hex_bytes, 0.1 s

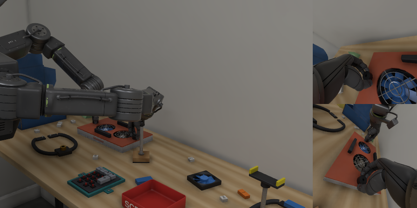R -65 586 1386, 0 100 0, -51 0 86, 21, tips 13 22 104, 20 56 105, 6 55 105, -8 35 48, -18 34 44. L -243 586 1543, 0 100 0, 18 0 -98, 20, tips 13 -23 104, 20 -55 105, 5 -56 105, -8 -36 47, -18 -35 43. Base. Camera 629, 1 31 95, 100 -3 0

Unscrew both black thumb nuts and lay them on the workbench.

8047FF7FD7FF7FE91DB707FD7F18047FD8178018008188028008008008008008007FD8028038027FC91DB958038138007FF7E180C8007F0802800800800800800800800800800
